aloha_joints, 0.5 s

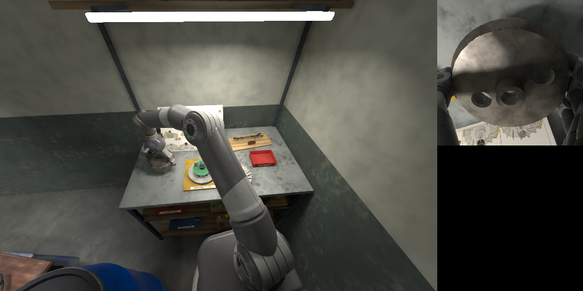R joints -13 52 28 68 -46 78 -34, 660 330 70, -1 -1 -100, 59 81 -1, 145, tips 0 -85 177, 30 78 179, 0 83 179, -30 77 178. Torso joints 629. Camera 20 137 751, 69 -18 -71, -25 -97 0
[-0.229, 0.905, 0.497, 1.187, -0.810, 1.366, -0.589, 0.95, 0.000, -0.085, 0.177, 0.030, 0.078, 0.179, 0.000, 0.083, 0.179, -0.030, 0.077, 0.178, 0.629]

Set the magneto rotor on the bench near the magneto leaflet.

[-0.224, 0.943, 0.489, 1.222, -0.798, 1.270, -0.544, 0.85, 0.000, -0.046, 0.182, 0.030, 0.057, 0.182, 0.000, 0.062, 0.183, -0.030, 0.057, 0.181, 0.630]
